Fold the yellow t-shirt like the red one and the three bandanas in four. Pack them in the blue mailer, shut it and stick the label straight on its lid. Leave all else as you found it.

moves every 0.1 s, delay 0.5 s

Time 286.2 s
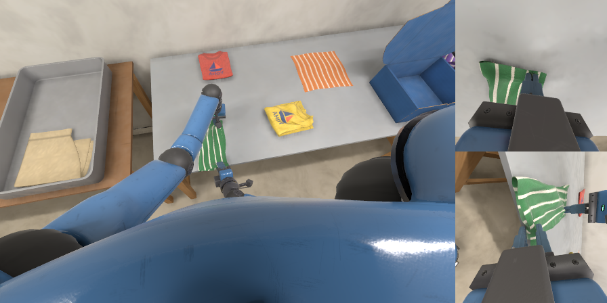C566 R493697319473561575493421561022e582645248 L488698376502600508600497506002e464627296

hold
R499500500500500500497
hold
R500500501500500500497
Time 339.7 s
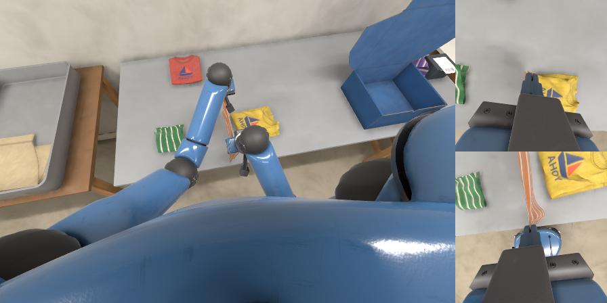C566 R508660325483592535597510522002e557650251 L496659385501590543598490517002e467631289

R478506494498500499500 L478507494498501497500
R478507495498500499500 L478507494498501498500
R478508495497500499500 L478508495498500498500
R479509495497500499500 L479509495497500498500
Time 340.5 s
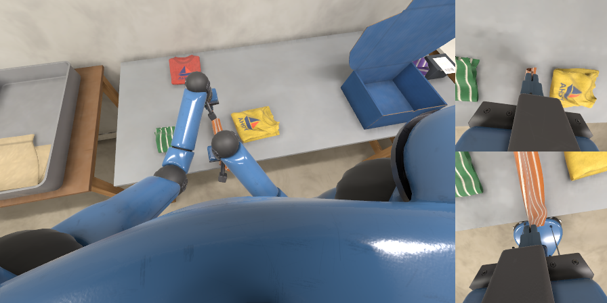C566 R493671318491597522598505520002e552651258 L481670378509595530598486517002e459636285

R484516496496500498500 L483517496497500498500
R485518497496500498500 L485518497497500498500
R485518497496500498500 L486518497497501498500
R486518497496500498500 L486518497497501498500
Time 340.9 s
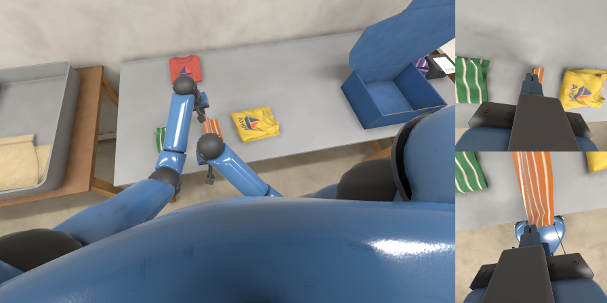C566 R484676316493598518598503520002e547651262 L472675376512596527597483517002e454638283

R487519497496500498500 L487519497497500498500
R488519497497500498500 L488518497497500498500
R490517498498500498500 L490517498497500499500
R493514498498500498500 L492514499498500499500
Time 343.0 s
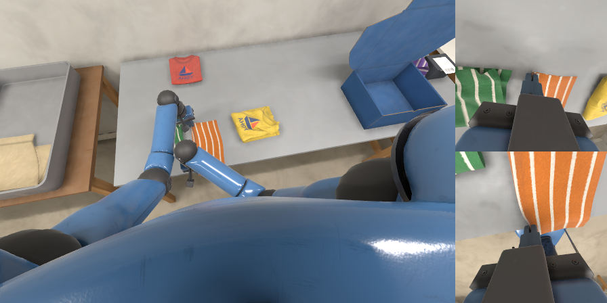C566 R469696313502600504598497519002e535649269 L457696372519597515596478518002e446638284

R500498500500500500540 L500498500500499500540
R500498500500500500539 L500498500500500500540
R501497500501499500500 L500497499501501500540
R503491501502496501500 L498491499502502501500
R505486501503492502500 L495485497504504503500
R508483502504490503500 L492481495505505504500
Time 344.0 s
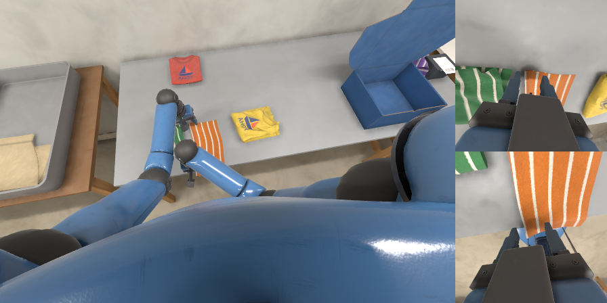C566 R470694313502600505598497522055e536649268 L457694372519597515596479516049e446638283

R512498502507487499500 L496495486506512507500
R512499501507487499500 L498497481506513507500
R513499501507486499500 L498497478506513507500
R514499501508486499500 L499497475506513507500
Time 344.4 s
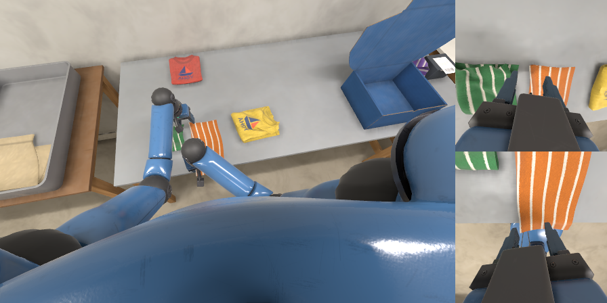C566 R474687314495599512592500538055e541650265 L453686370513597522599485506055e446641277

R515499501508487499500 L500497472506513507500
R514499500507487499500 L501497471506512507500
R514499501507487498500 L501497470506512506500
R513499500508487498500 L502498470506513506500
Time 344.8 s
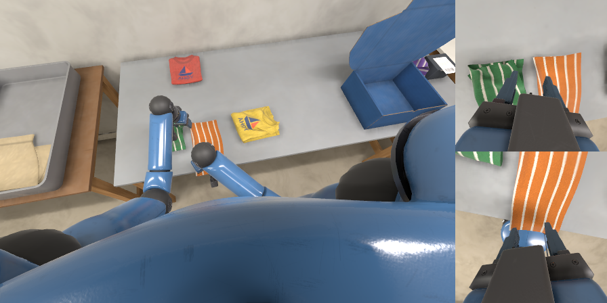C566 R479686315492598520584495554055e548651261 L451684364509595529599494489055e446646267

R511499499508486499500 L503499471506513507500
R509499499507486499500 L504498472506512507500
R508499499507487499500 L504498474505512507500
R505500498508488498500 L505500477505513508500
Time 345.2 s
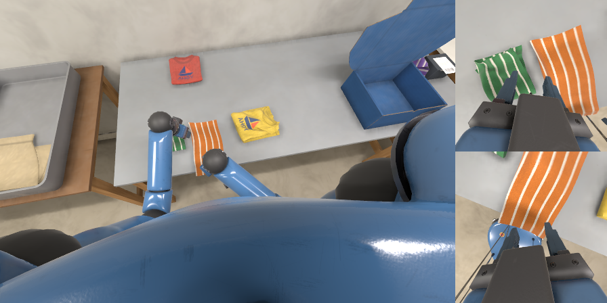C566 R486686316488595530569486572055e557651255 L451682351505593537594508468055e447650252

R503500498508488496500 L506501478505512508500
R502501498508489495500 L508502479505512509500
R502502498508490495500 L509503480504512509500
R503504498508490495500 L509504481504511509500
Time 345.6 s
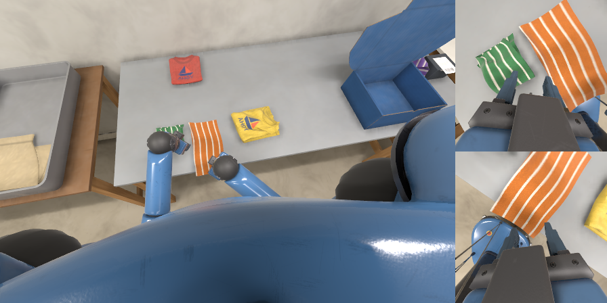C566 R491685316483591537552476582055e565650249 L452681338503589545585521452055e446651235

R502504498508490495500 L510505481505511510500
R502505497508490494500 L512507481505512510500
R502505497508489494500 L513508482504512509500
R502506498508489495500 L514509484504511509500
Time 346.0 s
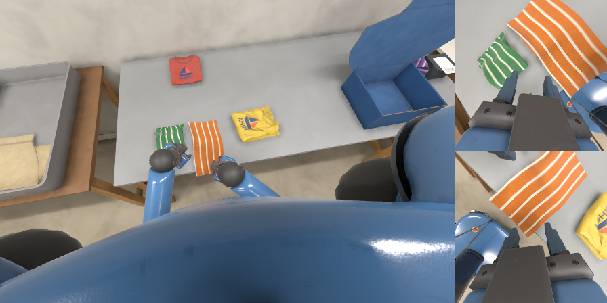C566 R493685315480587545535464587055e571648246 L455681328501586551571536439055e444649221

R502507498508490495500 L515510484504511509500
R501507498507491495500 L515510485504511509500
R500506498507491495500 L514509487504510508500
R500505498506493496500 L512508490503508506500
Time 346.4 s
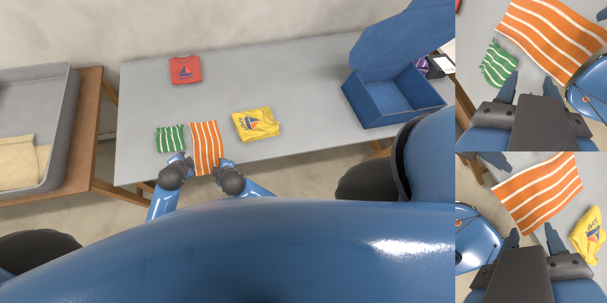C566 R494687314480583552518451585055e576647246 L459684320498582557552550431055e438646210

R500504498504495497500 L510506493502506505500
R501503499503496498500 L507504495502504503500
L504503497501503502500
hold
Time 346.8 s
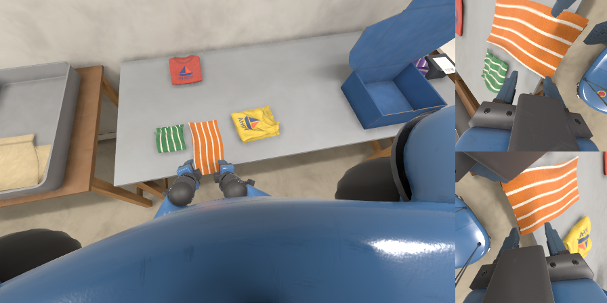C566 R495690313478578558500440580055e580645245 L466688313497578563532560427055e429644206

R500500500500500500500 L501500500
hold
hold
R500503500501500500500 L500502500
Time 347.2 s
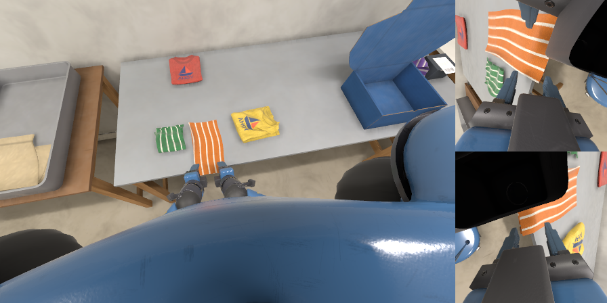C566 R495692312476575562490435575055e583645246 L470691309497575566520565427055e423643207

R501506501 L500504499501500500500
R502509501502500501500 L500506500503500500500
R503511502503500501500 L500507500503500501500
R502512504505500501500 L500508500504499501500
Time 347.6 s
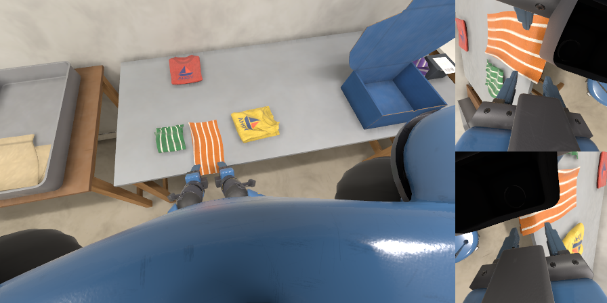C566 R495692312476575562489435575055e583645246 L471691309498575566519566427055e423643207

R501511506506501501500 L499508502506499501500
R500508508509501502500 L499508504507500501500
R498503510511500503500 L499505506507500501500
R498498507508500502500 L499502505505500501500
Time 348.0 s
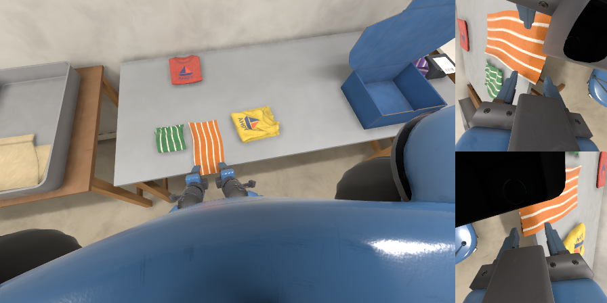C566 R495695313475573564490433573055e583644246 L471693309497573568519567429055e422642207

R499495503 L500500503503500501500
R500496501
hold
hold
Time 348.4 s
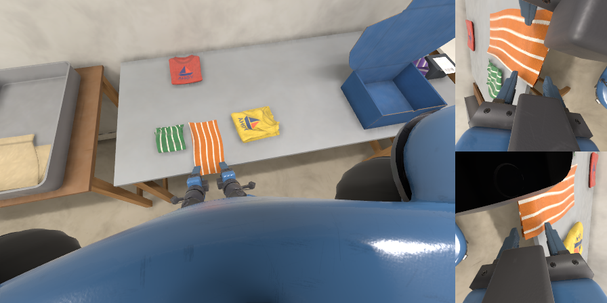C566 R496699315475566570492426567055e584644247 L470697310496568574518573434055e420642208

hold
R500500500500500500497 L500500500500500500497
R500500500500500500496 L500500500500500500496
hold
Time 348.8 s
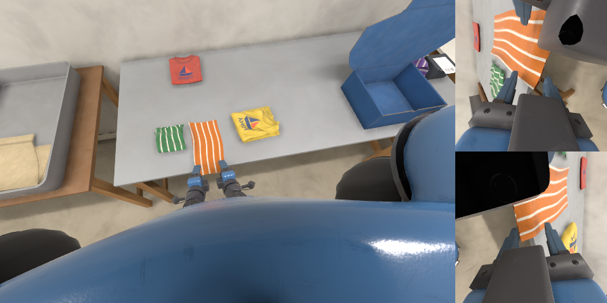C566 R495698317474561575493421561055e584644247 L470697311495564577517577438055e420642209

R500499500500500500497
L500500500500500500497
R500500500500500500497
L500500500500500500497
R500500500500500500497
L500500500500500500497
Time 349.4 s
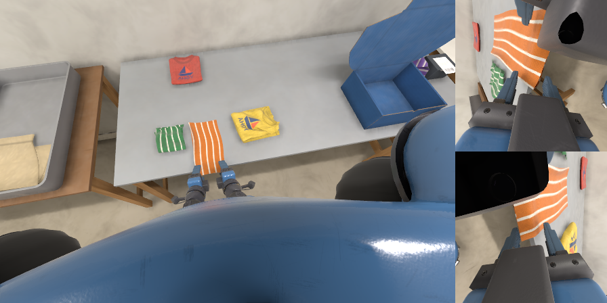C566 R495698317474561575493421561051e584644247 L470697311495564577517577438054e420642209

R500500500500500500497
L500499500500500500497
R500500500500500500497
L499500500500500500497
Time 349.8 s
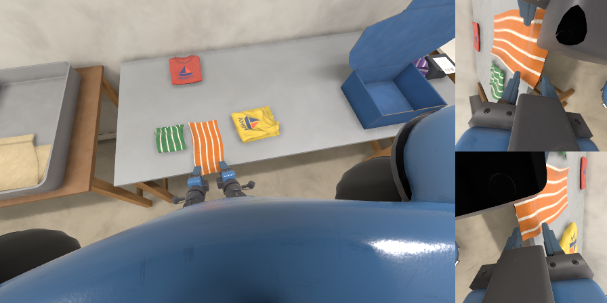C566 R495698317474561575493421561045e584644247 L470697311495564577517577438045e420642209

R500499500500500500497
L500500499500500500497
R500500500500500500497
L500500500500500500497
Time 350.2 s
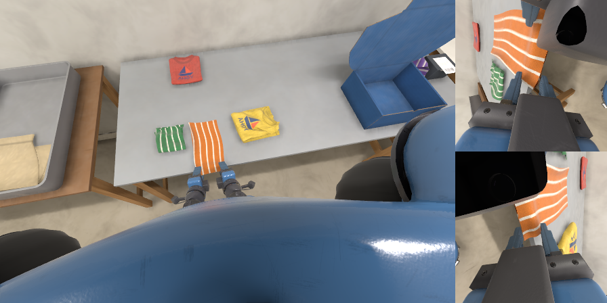C566 R495698317474561575493421561039e584644247 L470697311495564577517577438039e420642209

R500500500500500500497
L500499500500500500497
R500500500500500500497
L500500500500500500497
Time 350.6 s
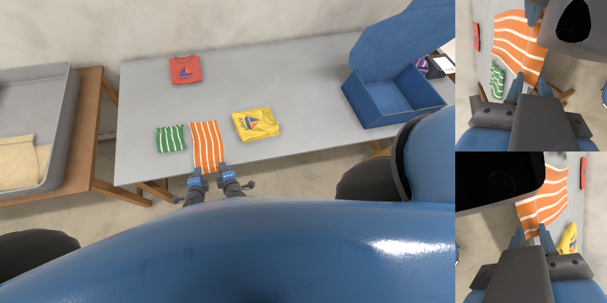C566 R495698317474561575493421561033e584644247 L470697311495564577517577438033e420642209

R500499500500500500497
L500500500500500500497
R500500499500500500497
L500500500500500500497
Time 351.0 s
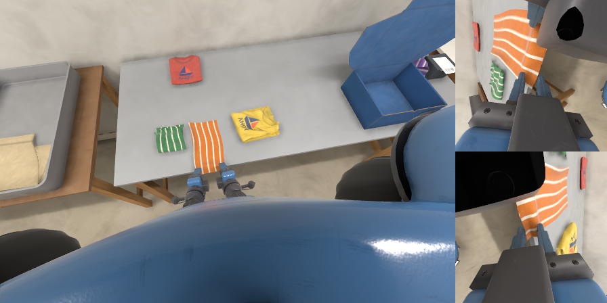C566 R495698317474561575493421561027e584644247 L470697311495564577517577438027e420642209

R500500500500500500497
L500500500500500500497
R500500500500500500497
L500499500500500500497
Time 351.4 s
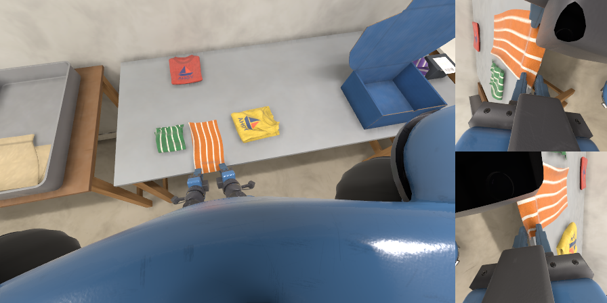C566 R495698317474561575493421561021e584644247 L470697311495564577517577438021e420642209

R500500500500500500497
L500500500500500500497
R500499500500500500497
L500500500500500500497
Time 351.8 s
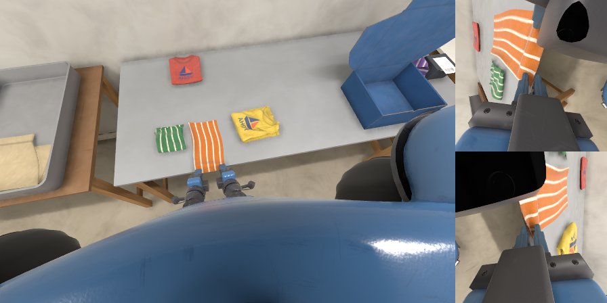C566 R495698317474561575493421561015e584644247 L470697311495564577517577438015e420642209

hold
hold
hold
hold
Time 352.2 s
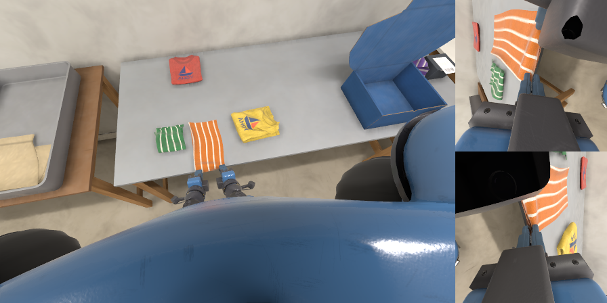C566 R495698317474561575493421561008e584644247 L470697311495564577517577438007e420642209

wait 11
R500498502500500500497 L500498501499500500497
R500496502499500500500 L500496501
R500493502498500500500 L501493501498500499500
R500490502497500499505 L501490501496500499505
R500486503495499499500 L500486502495500499500
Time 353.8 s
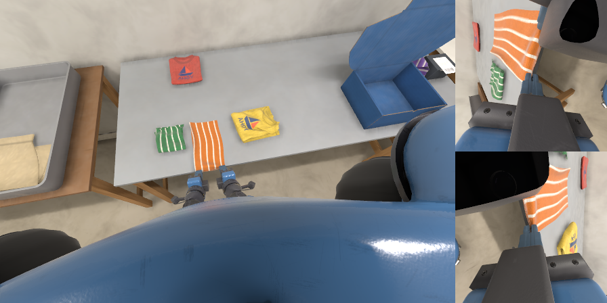C566 R495698317474561575493422562004e584644247 L470697311495564577517577438002e420642209

R500483505493499498505 L500483504494500499500
R500481507493500498500 L499482507493500499500
R498481509493500498500 L498482510492500499500
R498482511492500498500 L498482512492501499500
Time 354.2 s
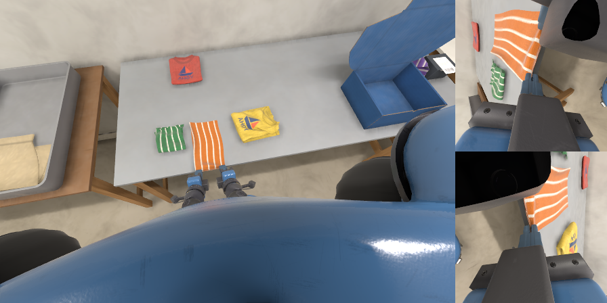C566 R495697317474563573493423564004e584644246 L470695311495565576518575437002e421642208

R497483513492500499500 L497483514493501499500
R497484514493499499500 L497484516493500498500
R497485515493499498500 L497486517493500498500
R497487517493500498500 L496487517493500499500
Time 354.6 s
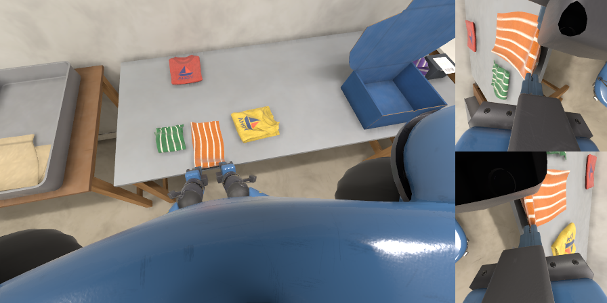C566 R495690319475570567491429570003e581645244 L470688313496572570519569430002e425643208

R497488518493500498500 L496489518493500499500
R497490518493500498500 L496490519493500499500
R497491518493500498500 L496491520493501499500
R497492519493500498500 L496492520493501499500
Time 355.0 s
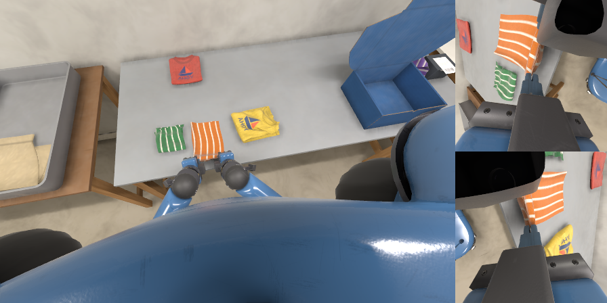C566 R494682324476578558488438578002e572647244 L469681319499579561520560422002e434647213

R496493520494500499500 L495493521494500499500
R496494520494500499500 L495495521494500499500
R496495520493500498500 L496496521494500499500
R497497520493500498500 L496497521494500499500
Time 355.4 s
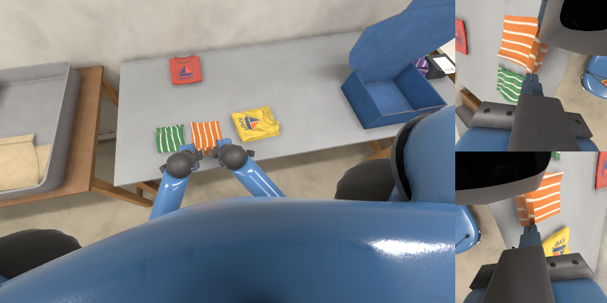C566 R493677331478583550487446583002e561650250 L468676326501585553520552417002e442650224

R497499520494500499500 L495499522494500499500
R496500520494499499500 L495500522494500499500
R496500520494499498500 L496501521493500499500
R496501520494500498500 L496502521493500499500
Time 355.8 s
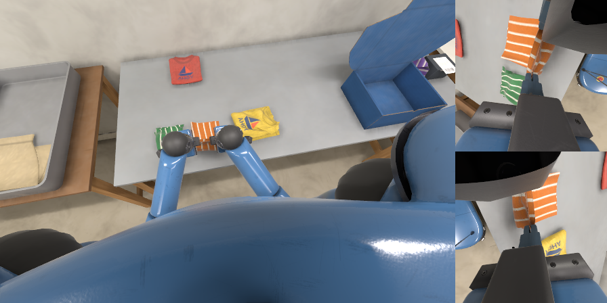C566 R491674341479589541485456589002e551651260 L465673336503590544520542412002e447651239

R497503520493500499500 L495503521494501499500
R497504520493500499500 L495504521494501499500
R496505519494500498500 L496506520494500499500
R497507518493500498500 L496508519493500499500
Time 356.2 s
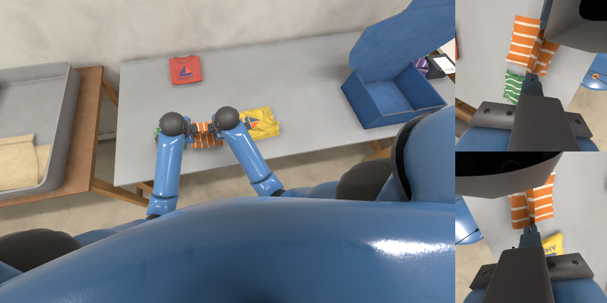C566 R490673349481593531483466593002e543650271 L464673346505594535521533408002e449649253

R497509518493499499500 L496509519493500498500
R497510518493499499500 L496510519493500498500
R497511517493500498500 L496512518493500499500
R498513516493500498500 L496513517493501499500
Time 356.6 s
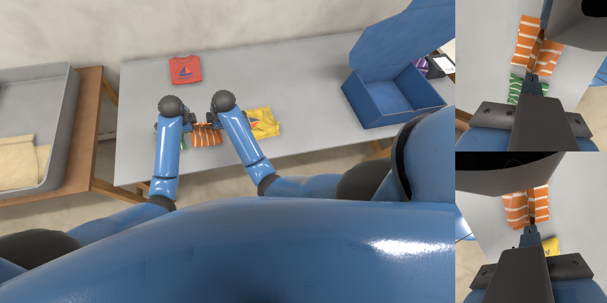C566 R488675359483596521482476595002e537646283 L462674355507597525520523405002e450646266

R498515514493499498500 L496515515493501499500
R498517512492499498500 L497517513493500499500
R498518511492500498500 L497518512493500499500
R499518508492500498500 L497518509493500498500
